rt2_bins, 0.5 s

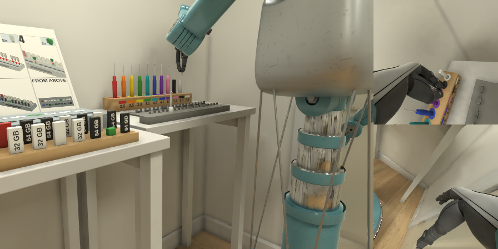R 150 -290 570, 1 0 -100, 100 1 1, 96, tips 15 -12 123, 21 106 124, 4 106 125. L 587 71 958, 1 0 -100, -95 33 -1, 4, tips 15 -38 124, 23 -56 125, 6 -58 126. Base. Camera -417 802 962, 78 -59 -19, -60 -80 2

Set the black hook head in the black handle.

0 128 128 128 128 128 128 0 128 128 128 128 128 128 128 128 128 181 120 125 127 126 138 255 128 128 128 128 128 128 128 128 128 128 128 128
